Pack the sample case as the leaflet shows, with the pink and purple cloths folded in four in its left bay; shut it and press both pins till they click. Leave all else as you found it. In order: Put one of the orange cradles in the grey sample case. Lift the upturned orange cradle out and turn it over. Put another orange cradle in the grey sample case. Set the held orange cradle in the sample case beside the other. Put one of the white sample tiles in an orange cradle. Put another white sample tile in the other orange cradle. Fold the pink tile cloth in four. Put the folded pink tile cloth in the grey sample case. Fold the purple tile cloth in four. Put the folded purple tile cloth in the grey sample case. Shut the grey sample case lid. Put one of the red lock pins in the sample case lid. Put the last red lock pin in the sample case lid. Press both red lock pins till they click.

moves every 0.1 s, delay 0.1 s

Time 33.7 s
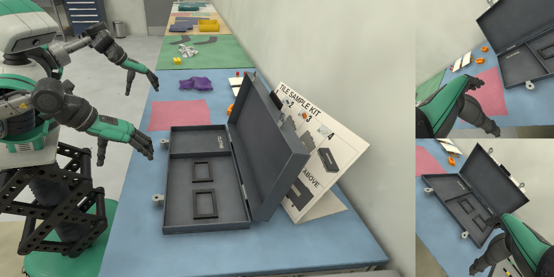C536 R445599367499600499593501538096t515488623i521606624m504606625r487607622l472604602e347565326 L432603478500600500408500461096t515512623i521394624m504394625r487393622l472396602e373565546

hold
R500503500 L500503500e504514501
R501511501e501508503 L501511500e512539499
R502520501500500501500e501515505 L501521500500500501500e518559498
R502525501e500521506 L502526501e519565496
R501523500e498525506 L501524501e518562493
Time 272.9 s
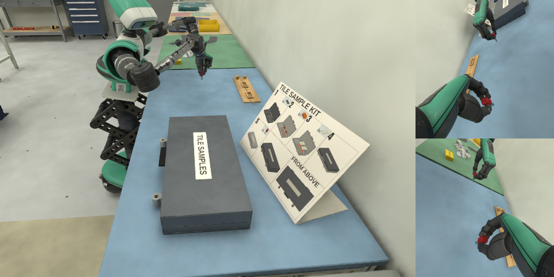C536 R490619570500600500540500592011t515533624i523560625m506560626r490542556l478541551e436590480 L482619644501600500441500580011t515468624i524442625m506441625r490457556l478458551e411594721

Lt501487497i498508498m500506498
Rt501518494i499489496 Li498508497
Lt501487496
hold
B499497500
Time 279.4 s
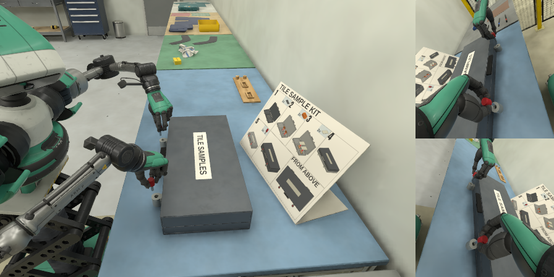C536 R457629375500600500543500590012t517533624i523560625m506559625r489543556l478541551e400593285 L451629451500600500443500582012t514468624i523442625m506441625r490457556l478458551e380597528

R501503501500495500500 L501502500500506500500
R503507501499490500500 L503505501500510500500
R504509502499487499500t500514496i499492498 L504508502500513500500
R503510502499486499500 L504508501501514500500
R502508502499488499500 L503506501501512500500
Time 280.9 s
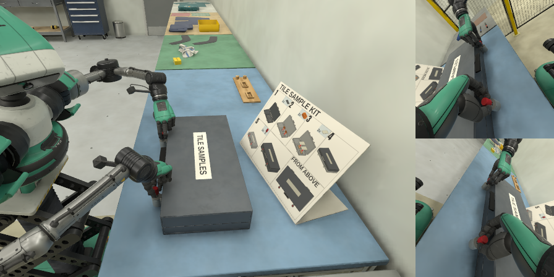C536 R459640376501600498519502598012t516532624i524559625m506559625r489543556l478541551e405596287 L453639451500600501467499594012t514468624i523442625m506441625r490457556l478458551e383601527

Rt501520493i498491496 Lt502480493i498510497m499508496
hold
R501504500
hold
R501502500e500496500 L501501501
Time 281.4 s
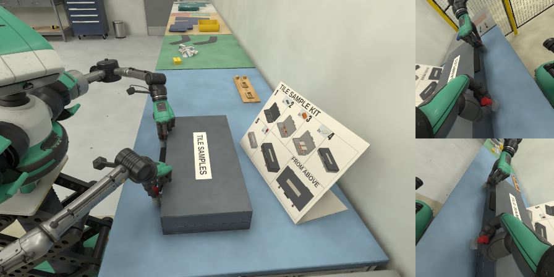C536 R458640376502600498518502598011t516533624i523559625m506559625r489543556l478541551e405597287 L453639451501600501467499594011t514468624i523442625m506442624r490457556l478458551e383601527

R500500501t500515496i499493498m500494498 L500500501t502485495i499507497m500506497
R500499501t500505499i500498499m500498499 L500499501t501495499i500503499m500502499
Rt500499500i500501500m500501500 Lt500501500i500499500m500499500
Ri500501500m500501500 Lt500501500
Rt500499500i500502500m500502500 Lt500502500i499498500m500498500
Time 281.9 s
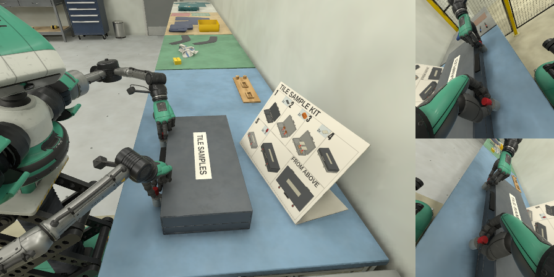C536 R458640376501600497518502598013t516531625i524560625m506559625r489543556l478541551e405596287 L453639451500600501467499594013t514469624i524441626m506440625r490457556l478458551e383601527

Rt500499500i500503500m500503500 Lt500502500i500498500m500498500
Rt500495500i500506500m500508500r500499501l500499501 Lt500505500i500493500m500494500r500501501l500501501
Rt500490499i500510500m500514499r500500503l501498503 Lt500509500i500487499m500488500r500501502
Rm500515500r500499504l501498505 Lt501506500i500490500m500486500r500502506l501502505
Rt500496500m500512500l500500504 Lm500488500r500501504l501501504
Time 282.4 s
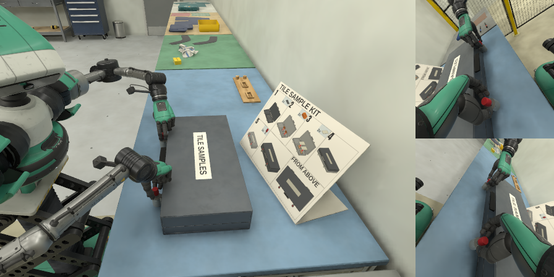C536 R458640376501600498518502598026t515525624i523567625m506566625r490542557l478540552e405595287 L452639452500600501467499594026t514475624i523433625m506434624r490458557l478459551e383601527

Rm500508500r501497504l500500502 Lr500501507
Rm500505500r500498504l501500502 Lt500501500m500495501r500501505l500500502
R502498500i500501501r500499505l501500502 L502499500m500497501r500501503
R502490500m499502501r500500502 L502491500m500499501r500500502l500500502
R502482501500499500500m499500501r500500502l500500502 L501482499500501500500l500500502
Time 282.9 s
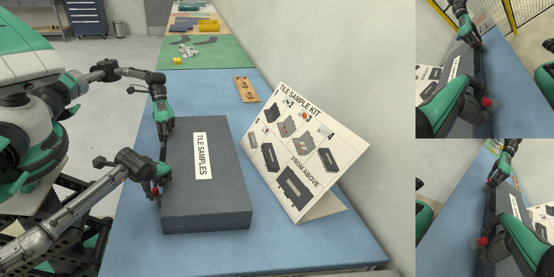C536 R458639376501600497518502598039t515521624i524572625m507577624r490540565l479540558e404595287 L452638452500600501467499595038t515479624i523428626m507423625r490460565l478461557e383601527

R501483503500494500500m499499501 L501483497500506500500m499501500e506493498
R499490506501487500500m499498501 L500490493500512500500m499502500l500500502
R498496510501480501500m500497500 L500496490500520501500m500504500
R497499512501476502500m500496500 L499499488499525501500l501500501
R497500510501478501500 L499501490499523500500
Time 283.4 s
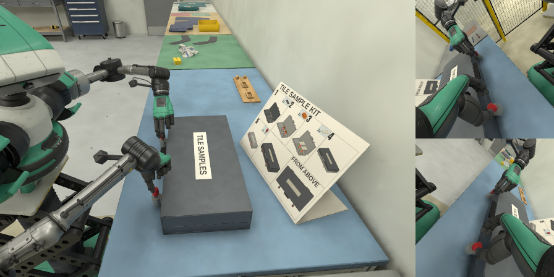C536 R458633379501600499496501600038t515521624i524573626m506575626r490540566l478539559e409595290 L452632448500600501489499599037t515479624i523428626m506426625r490460566l478461559e388599524

R498501507501483501500 L499502493499517500500m500501500
R498505504500490500500 L499504496500509500500
R499509502 L499507498
R499511500500500500500 L499510499
R500515500t499501500 L500515499
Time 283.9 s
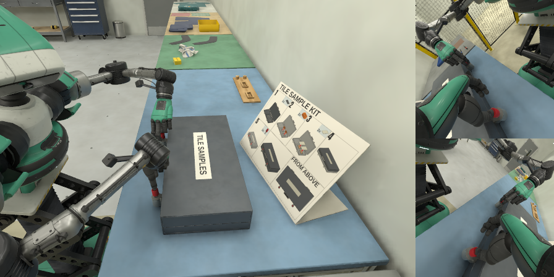C536 R457635382501600500475501597037t516521624i524573626m506573626r490540566l478539559e414596295 L452634445501600500510500599037t515480624i523428626m506427625r490460566l479461560e395601521

R502519500 L502518500
R502518500 L502519500t501497501
R501520500e499503499 L501519501499500501500
R501523500 L501523501
R502524500t501503501 L502524501t502496501
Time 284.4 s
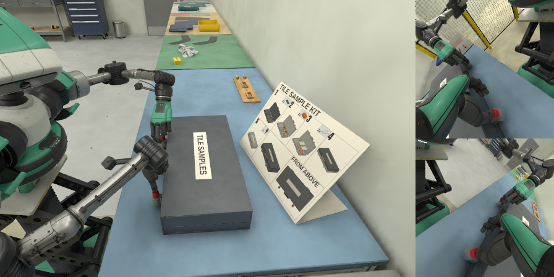C536 R456637382502600499475502597038t514520624i524573626m506572626r490540566l478539559e415597295 L452636445502600501510498599038t514481624i523428626m506427625r490460566l479461560e395602520

hold
Lt504496501
Rt504504502
Lt505495501
hold
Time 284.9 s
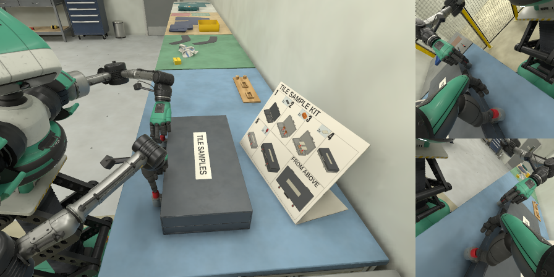C536 R456637382503600497476503597038t513520624i524573626m506572626r490540566l478539559e415596296 L451636445503600503510496599037t513480624i523428626m506427625r490460566l479461560e395602520

R503522500t505504501 L503521501t506495501
R503512500 L503511501t506495501
R502499500t505505501 L502499501e496497503
R501486500 L501485501t506495501
R498473499t504503500i500501500m500501500 L498473501497499501500t505498500i500499500m500499500
R496469496502504500500t499497499 L495470503498496500500t499503500
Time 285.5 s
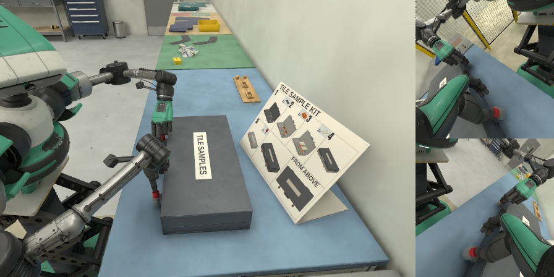C536 R457635382500600498475502597034t517524625i524573626m506572626r490540566l478539559e415596295 L453634446500600502510498599033t518476625i523428626m506427625r490460566l479461560e395601521

R497476493501508500500t497498499i500499500m500499500 L495477506499492500500t497503499i500501500m500501500
R499485491500513501500t497494499i500503499m500503499 L498486508499487500500t496506499i500497500m500497500
R500491490500517501500t498497500i500501500m500501500 L499492508500483500500t498502500i500499500m500499500
R500494488501518500500t499494500i500505500m500506500 L499494509500482501500t499506500i500494500m500495500
R499494487501518500500t500497500i500502500m500502500e480493486 L497494510500482500500t499502500i500498500m500499500
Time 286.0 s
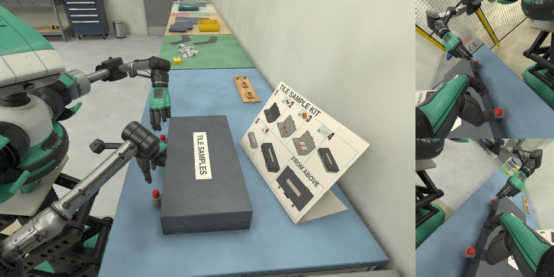C536 R456624378500600500492500600040t515519624i524575625m506575625r490540566l478539559e410593292 L451623449500600500492500600040t516480624i523426626m506425625r490460566l479461560e390597524

R498493487500518500500t500494500i500506500m500506500e482495488 L497494510500482500500t500507500i500494500m500494500
R499493487500518500500t500498500i500501500m500501500e482496489 L497494511500482500500t500502500i500499500m500499500
R499495487500518500500t500494500i500506500m500506500e483500490 L498496511500482500500t500506500i500494500m500494500
R500494488500518500500t500498500i500502500m500502500e484499491 L498495511500482500500t500502500i500499500m500498500
R499496489500516501500t500495500i500505500m500505500e487500493 L498496509500484500500t500506500i500495500m500494500
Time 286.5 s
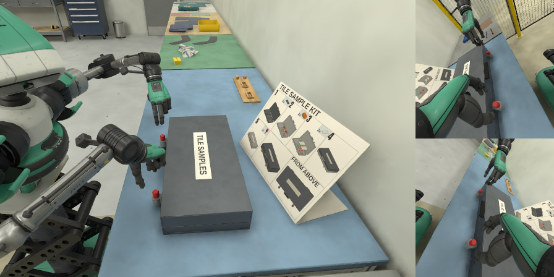C536 R456620371500600500526500597051t515514625i524580626m506580625r490540566l478539559e400591285 L449620454500600500460500592051t515486625i523420626m506420626r490460566l479461560e380595528

R499495491500513500500 L498495507500487500500
R499498495500507500500t500497500i500503500m500503500 L498499504500493500500
L500500502
R501501500
hold
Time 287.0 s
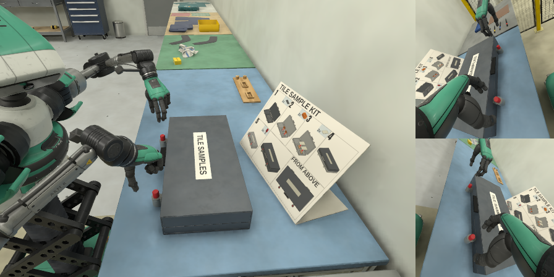C536 R455618368500600501543500590061t515509625i524585626m506585625r490540566l478539559e395591282 L448618457500600500444500583061t515491625i523415626m506415626r490460566l479461560e375595529

hold
hold
R499500500
L499501499
hold
hold
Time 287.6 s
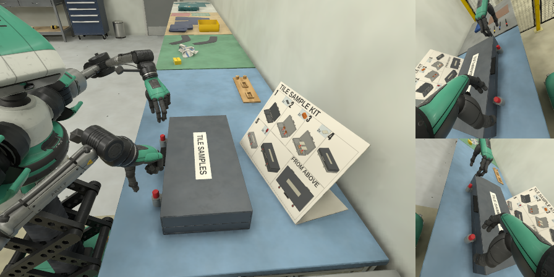C536 R455618368500600500543500590062t515509625i524585626m506585625r490540566l478539559e395591282 L448618457500600500444500583062t515492625i523415626m506415626r490460566l479461560e375595529

hold
hold
hold
hold
hold
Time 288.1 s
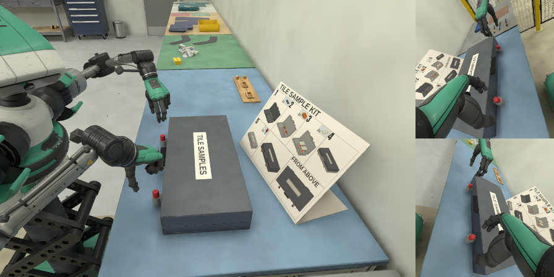C536 R455618368500600500543500590062t515509625i524585626m506585625r490540566l478539559e395591282 L448618457500600500444500583062t515492625i523415626m506415626r490460566l479461560e375595529

hold
hold
hold
hold
hold
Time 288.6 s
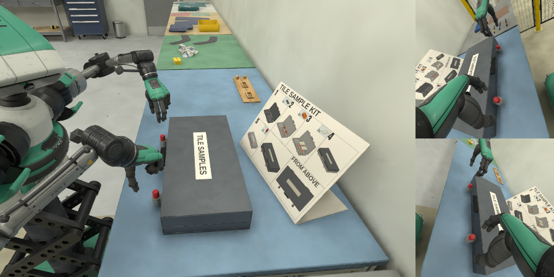C536 R455618368500600500543500590062t515509625i524585626m506585625r490540566l478539559e395591282 L448618457500600500444500583062t515492625i523415626m506415626r490460566l479461560e375595529

done
